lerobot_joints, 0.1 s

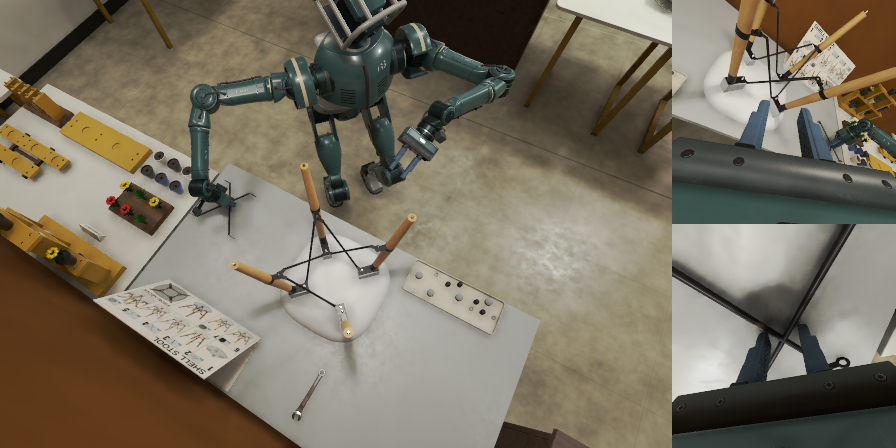R joints 46 102 -76 82 -69 77 25, 227 -610 734, -18 21 -96, -75 -66 0, 34. L joints 93 38 -76 110 -101 38 50, 504 -34 1054, 46 -80 -37, -67 -59 45, 34. Torso joints 259. Base. Camera 1018 -348 2003, -40 8 -91, 32 95 -6
{"right_j1.pos": 46.5, "right_j2.pos": 101.6, "right_j3.pos": -76.1, "right_j4.pos": 82.2, "right_j5.pos": -69.4, "right_j6.pos": 77.2, "right_j7.pos": 24.7, "right_grip.pos": 31, "left_j1.pos": 93.5, "left_j2.pos": 38.1, "left_j3.pos": -75.8, "left_j4.pos": 110.0, "left_j5.pos": -101.4, "left_j6.pos": 38.4, "left_j7.pos": 49.7, "left_grip.pos": 31, "t1.pos": 259.3, "forward.pos": 0.0, "left.pos": 0.0, "turn_left.pos": 0.0}

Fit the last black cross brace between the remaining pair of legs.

{"right_j1.pos": 46.4, "right_j2.pos": 101.6, "right_j3.pos": -76.1, "right_j4.pos": 82.2, "right_j5.pos": -69.3, "right_j6.pos": 77.1, "right_j7.pos": 25.0, "right_grip.pos": 0, "left_j1.pos": 93.5, "left_j2.pos": 38.1, "left_j3.pos": -75.8, "left_j4.pos": 110.0, "left_j5.pos": -101.5, "left_j6.pos": 38.4, "left_j7.pos": 49.7, "left_grip.pos": 31, "t1.pos": 259.3, "forward.pos": 0.0, "left.pos": 0.0, "turn_left.pos": 0.0}
